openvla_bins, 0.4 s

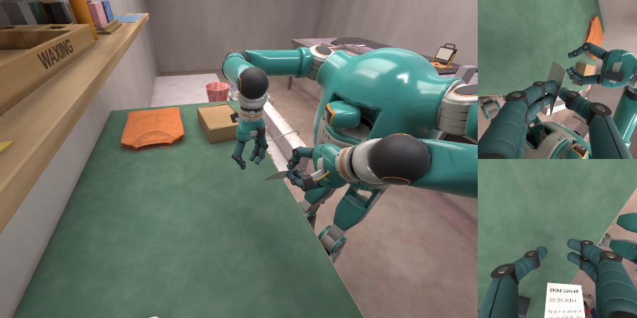R 31 7 658, -1 79 61, 75 -40 52, 30, tips 0 -24 146, 12 23 147, -12 23 146. L 132 26 530, -42 11 90, -34 -94 -4, 2, tips 0 9 145, 12 -8 146, -12 -12 148. Base. Camera 585, 1 -79 -62

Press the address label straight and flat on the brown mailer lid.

128 128 128 128 128 128 62 128 128 128 128 128 128 128 128 128 128 128 128 128 128 128 4 128 128 128 128 128 128 128 129 127 125 115 127
